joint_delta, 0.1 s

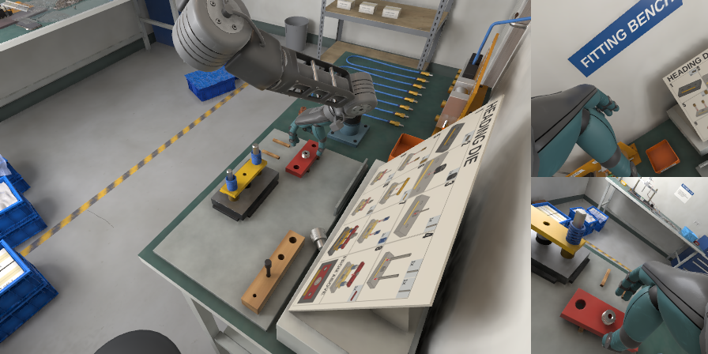R joints 42 41 -89 89 -97 83 51, 292 -209 73, 0 -1 -100, -100 6 0, 62, tips 15 8 124, 24 86 126, 6 86 125, -10 40 66. L joints 92 16 -85 112 57 -98 92, 456 -57 497, 0 0 -100, -100 0 0, 96, tips 15 12 123, 21 -106 124, 4 -106 125, -13 -107 122. Torso joints 626. Camera 571 -803 658, -39 55 -74, 83 56 -3

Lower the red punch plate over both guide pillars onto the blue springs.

R501484491489487503482501t500499500i500501500m500500500r500500500 L500500500500500501500500
